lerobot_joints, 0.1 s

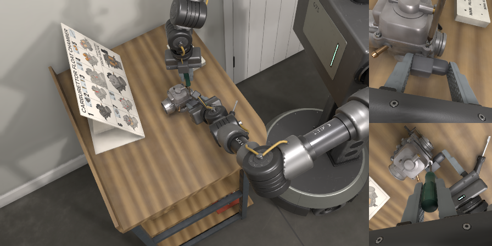R joints 121 10 -119 95 -63 28 99, 537 -100 982, 0 1 -100, -96 26 0, 18. L joints 86 17 -118 100 -6 -10 -94, 523 -86 834, 20 -79 -58, -97 -24 0, 50. Torso joints 671. Base. Camera 623 654 1989, -3 -50 -86, -96 26 -12
{"right_j1.pos": 120.5, "right_j2.pos": 9.7, "right_j3.pos": -119.3, "right_j4.pos": 94.9, "right_j5.pos": -63.5, "right_j6.pos": 27.9, "right_j7.pos": 99.4, "right_grip.pos": 16, "left_j1.pos": 85.5, "left_j2.pos": 16.7, "left_j3.pos": -118.4, "left_j4.pos": 99.7, "left_j5.pos": -5.6, "left_j6.pos": -9.7, "left_j7.pos": -94.1, "left_grip.pos": 46, "t1.pos": 670.7, "forward.pos": 0.0, "left.pos": 0.0, "turn_left.pos": 0.0}

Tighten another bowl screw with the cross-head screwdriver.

{"right_j1.pos": 122.5, "right_j2.pos": 8.5, "right_j3.pos": -122.7, "right_j4.pos": 95.6, "right_j5.pos": -59.7, "right_j6.pos": 28.9, "right_j7.pos": 69.5, "right_grip.pos": 7, "left_j1.pos": 85.5, "left_j2.pos": 16.7, "left_j3.pos": -118.5, "left_j4.pos": 99.7, "left_j5.pos": -5.6, "left_j6.pos": -9.9, "left_j7.pos": -94.3, "left_grip.pos": 37, "t1.pos": 670.8, "forward.pos": 0.0, "left.pos": 0.0, "turn_left.pos": 0.0}
